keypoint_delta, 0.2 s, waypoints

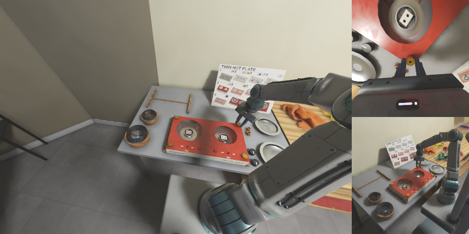R 378 543 433, -3 100 1, -53 -2 85, 23. Base. Camera 633, 0 75 66, 100 0 0

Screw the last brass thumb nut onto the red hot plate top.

R500500500488499520513500480 B500500500
